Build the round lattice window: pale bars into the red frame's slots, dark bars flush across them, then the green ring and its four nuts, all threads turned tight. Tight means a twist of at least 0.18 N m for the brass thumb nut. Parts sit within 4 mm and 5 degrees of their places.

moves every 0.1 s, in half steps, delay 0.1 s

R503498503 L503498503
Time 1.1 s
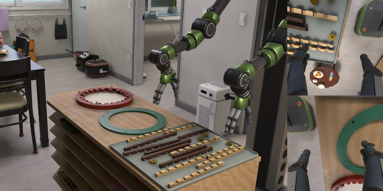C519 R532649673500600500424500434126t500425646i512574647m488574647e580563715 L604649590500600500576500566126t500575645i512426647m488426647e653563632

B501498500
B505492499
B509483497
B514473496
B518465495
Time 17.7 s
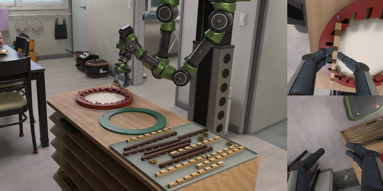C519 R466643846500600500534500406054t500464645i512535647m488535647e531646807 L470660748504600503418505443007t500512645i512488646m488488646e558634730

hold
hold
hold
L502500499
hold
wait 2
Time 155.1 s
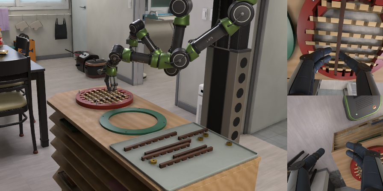C519 R484631820500600500534500406054t500464645i512535647m488535647e549634781 L456655723500600500444500583017t500517646i512483647m488483647e554606696

L571496341
L571498338
L571498338
L571498338
L571498338499498498500
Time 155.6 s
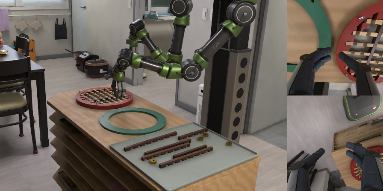C519 R484631820500600500534500406054t500464645i512535647m488535647e549634781 L471655688499600500444500583017t500517646i512483647m488483647e565616683

L571498338
L571498338
L569498339
L569498339
L571500338
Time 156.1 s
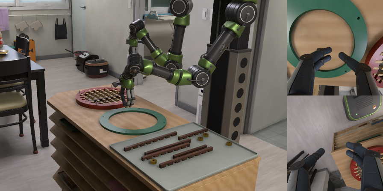C519 R484631820500600500534500406054t500464645i512535647m488535647e549634781 L483655658500600500443500582017t500517646i512483647m488483647e573619671

L571498338
L571498338
L571498338
L571498338
L568498337
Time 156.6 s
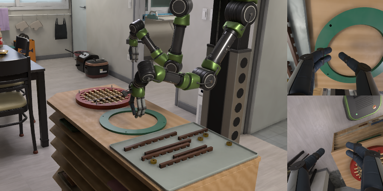C519 R484631820500600500534500406054t500464645i512535647m488535647e549634781 L498655622500600500443500582017t500517646i512483647m488483647e576617657

L568498337
L568498337500498500500
L569498339
L569500345
L564504354
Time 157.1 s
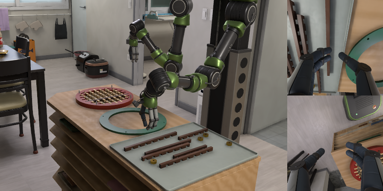C519 R484631819500600500534500406054t500464645i512535647m488535647e549634781 L509655593500600500443500582017t500517646i512483647m488483647e577608640

L552514384
L538522417
L523520455
L512514480
hold
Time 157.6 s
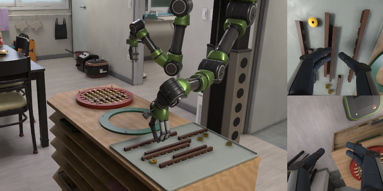C519 R484631819500600500534500406054t500464645i512535647m488535647e549634781 L518658573500600500443500582017t500517646i512483647m488483647e578598629

hold
L501500502
L501500502
hold
hold
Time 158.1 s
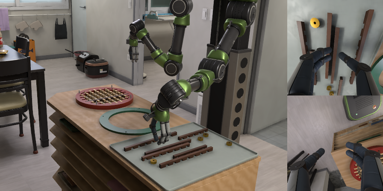C519 R484631819500600500534500406054t500464645i512535647m488535647e549634781 L518659573500600500443500582017t500517646i512483647m488483647e578598629

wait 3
L500498503
hold
hold
L501500502t500499499i500502499m500502499
Lt500495498i500505498m500505498
Lt500496500i500504500m500505500
L505500503i500504500m500504500
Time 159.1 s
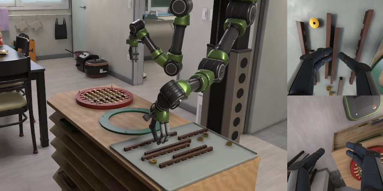C519 R484631819500600500534500406054t500464645i512535647m488535647e549634781 L517659573500600500443500582010t500514644i512486646m488487646e578598629

L519506513t500501500i500499500m500499500
L533514524t500495498i500504498m500504498
L545522533t500498500i500502500m500501500
L546526534t500497499i500503499m500503499
L536524525t500495498i500505499m500505499
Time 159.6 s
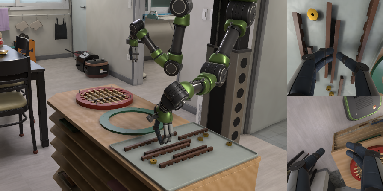C519 R484631819500600500534500406054t500464645i512535647m488535647e549634781 L523662577500600500443500582005t500511644i512489646m488489646e582606634

L520522515t500491496i500507497m500508497
L508518506t500493497i500506498m500506498
L503516503t500496499i500503499
L501512502t500507504i500495503m500495503
L501508502
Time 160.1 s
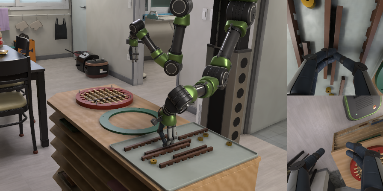C519 R484631819500600500534500406054t500464645i512535647m488535647e549634781 L525667578500600500443500582000t500507643i512493645m488493645e584608636

L501504504m500495502
L499504506i500496501m500496501
L498504510i500496501m500496501
L495504512m500495502
L493504514i500496502
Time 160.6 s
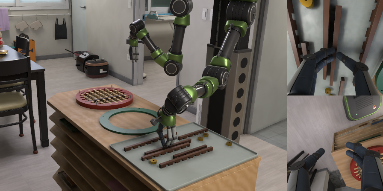C519 R484631819500600500534500406054t500464645i512535647m488535647e549634781 L525666579500600500443500582005t500512645i512490646m488490646e584609636

L493504516
L494506515
L495506512
hold
L501506504i500499501m500499501
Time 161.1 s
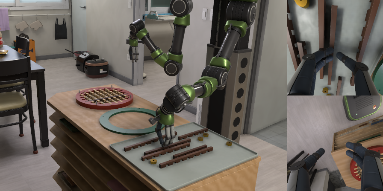C519 R484631820500600500534500406054t500464645i512535647m488535647e549634781 L523666581500600499443501582006t500512645i512488647m488488647e583609637

L504506502i500500501
Lm500499501
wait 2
L503502503t500504500i500495501m500494501
L503496503t500506500i500492501m500492501
L503486503i500491501m500491501
L502476499m500492501
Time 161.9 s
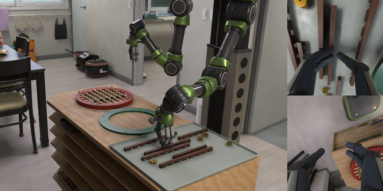C519 R484631819500600500534500406054t500464645i512535647m488535647e549634781 L523666581500600500443500582013t500515646i512486647m488485647e584610638

L491470486i500498500m500498500
L479470471i500502499m500502499
L468470459
R501500502 L466472456m500503499
L475480466
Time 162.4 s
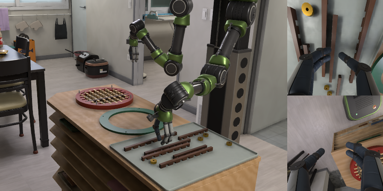C519 R484631819500600500534500406054t500464645i512535647m488535647e549634781 L520661577500600500443500582018t500517646i512483647m488482647e579602632

hold
L495496494
L500498500
hold
hold
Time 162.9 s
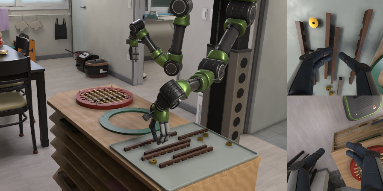C519 R484631819500600500534500406054t500464645i512535647m488535647e549634781 L517659573500600500443500582017t500517646i512483647m488484646e577599629

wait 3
L504500502t500499500i500501500
Lt500495498i500504499m500503499
Lt500497500i500504500m500503500
L503502503t500498499i500502499
L516508513t500495498i500505498m500504498
L530516524t500500501i500501500m500501500
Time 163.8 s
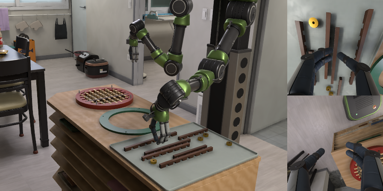C519 R484631819500600500534500406054t500464645i512535647m488535647e549634781 L517660573500600500443500582011t500514645i512487646m488486646e578599630

L544522531t500496499i500503499m500503499
L546524534t500494498i500505499m500505499
L536524525t500501500i500499500m500499500
L521522516t500498500i500502500m500501500
L508518506t500503502i500498501m500498501
